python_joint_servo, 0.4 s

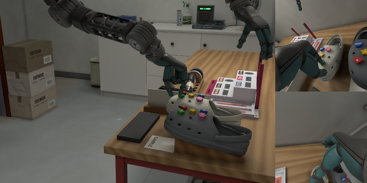R joints -58 145 26 113 -84 73 2, 432 -333 284, 14 4 -99, -49 -87 -10, 96, tips 15 -12 123, 21 106 124, 4 106 125, -13 107 122. L joints 46 15 -104 109 3 -68 78, 296 -127 147, 2 -7 -100, -82 57 -5, 10, tips 15 -29 124, 15 -65 126, 6 -43 73, -10 -40 66. Torso joints 551. Base. Camera -620 -507 476, 82 47 -32, 50 -87 0
right.servo_j([-1.018, 2.523, 0.456, 1.967, -1.465, 1.271, 0.040])
right.gripper.move(0.096)
right.move_thumb(0.015, -0.012, 0.123)
right.move_index(0.021, 0.106, 0.124)
right.move_middle(0.004, 0.106, 0.125)
right.move_ring(-0.013, 0.107, 0.122)
left.servo_j([0.810, 0.259, -1.808, 1.894, 0.058, -1.192, 1.353])
left.gripper.move(0.010)
left.move_thumb(0.015, -0.029, 0.124)
left.move_index(0.015, -0.065, 0.126)
left.move_middle(0.006, -0.043, 0.073)
left.move_ring(-0.010, -0.040, 0.066)
torso.move(0.551)
base.move(0.000, 0.000, 0.000)

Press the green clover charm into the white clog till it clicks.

right.servo_j([-1.017, 2.522, 0.455, 1.971, -1.466, 1.271, 0.043])
left.servo_j([0.779, 0.255, -1.819, 1.837, 0.025, -1.147, 1.362])
left.move_thumb(0.015, -0.028, 0.124)
left.move_middle(0.006, -0.044, 0.074)
